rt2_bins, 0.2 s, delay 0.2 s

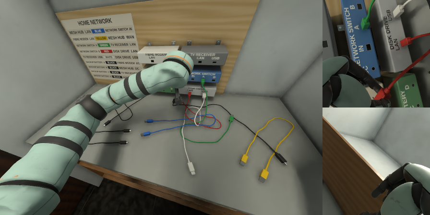R 541 -206 527, 92 38 10, -26 42 87, 16, tips 13 20 105, 12 60 105, 5 36 62. L 648 111 158, 43 58 -69, -80 59 0, 3, tips 12 -29 104, 13 -52 104, 6 -37 54. Base. Head 17 27. Camera 246 26 415, 67 26 -70, 27 -96 -9

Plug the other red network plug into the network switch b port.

0 128 128 128 128 128 128 204 128 128 128 128 128 128 128 128 128 121 96 132 127 127 86 255 129 127 128 128 129 128 128 128 127 128 128 128 128 128
